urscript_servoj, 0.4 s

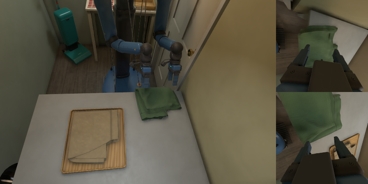R joints -28 8 110 -18 -95 -56, 524 -53 135, 47 -10 -88, 86 -17 48, 75. L joints -8 6 112 1 -89 87, 555 142 133, 47 -9 -88, 86 -17 48, 75. Torso joints 685. Base. Camera 1063 -387 937, -50 27 -82, 34 93 10
servoj([-0.4968, 0.1428, 1.9145, -0.3148, -1.6579, -0.9697]) # right
rq_move(51) # right
servoj([-0.1423, 0.1080, 1.9526, 0.0241, -1.5612, 1.5221]) # left
rq_move(51) # left
set_torso([0.685])
set_base([0.000, 0.000, 0.0000])

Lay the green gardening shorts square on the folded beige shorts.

servoj([-0.6774, -0.0844, 2.0412, -0.5368, -1.4686, -0.7592]) # right
rq_move(43) # right
servoj([-0.1305, -0.1808, 2.1187, 0.0580, -1.2246, 1.4882]) # left
rq_move(43) # left
set_base([0.000, 0.000, 0.0001])
